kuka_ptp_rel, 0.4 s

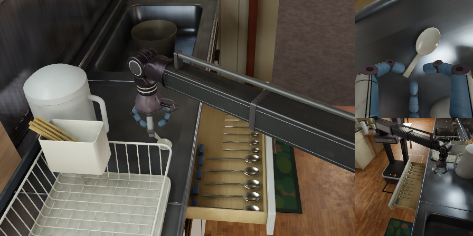R joints -59 231 248 0 -90 -71, 528 785 137, 0 0 -100, -63 77 0, 41, tips 0 -29 133, 25 14 133, -24 14 133. Torso joints 576. Camera -436 511 973, 77 15 -62, 14 -99 -7

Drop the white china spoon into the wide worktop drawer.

GRIP(42.0)
SET_torso({t1 -13.7})
